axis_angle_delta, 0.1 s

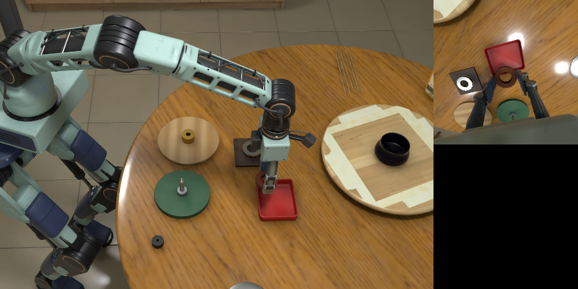R 669 25 110, -1 0 -100, 38 -93 0, 55. Base. Camera 786 -791 1224, -19 61 -77, 95 32 2

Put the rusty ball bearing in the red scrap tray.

position: 2.8 0.7 -2.7; rotation: -0.03 -1.00 -0.04 0.8; gripper: 4.5
